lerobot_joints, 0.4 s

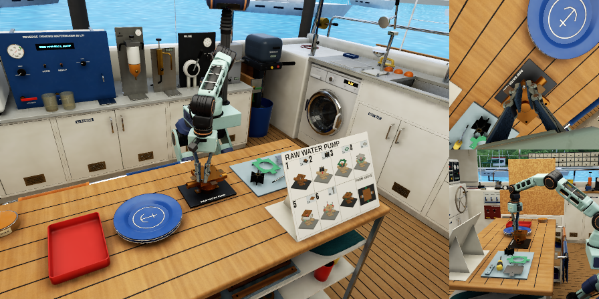R joints 13 48 -29 64 22 72 173, 580 -295 114, 0 0 -100, -54 -84 0, 13. Torso joints 236. Base. Camera 1385 -662 745, -75 43 -50, 47 88 5
{"j1.pos": 13.2, "j2.pos": 48.4, "j3.pos": -28.6, "j4.pos": 64.0, "j5.pos": 22.0, "j6.pos": 72.3, "j7.pos": 172.8, "grip.pos": 9, "t1.pos": 236.4, "forward.pos": 0.0, "left.pos": 0.0, "turn_left.pos": 0.0}

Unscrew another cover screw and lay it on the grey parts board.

{"j1.pos": 13.2, "j2.pos": 48.4, "j3.pos": -28.6, "j4.pos": 64.0, "j5.pos": 22.0, "j6.pos": 72.3, "j7.pos": 172.8, "grip.pos": 0, "t1.pos": 236.4, "forward.pos": -0.1, "left.pos": 0.1, "turn_left.pos": 0.0}
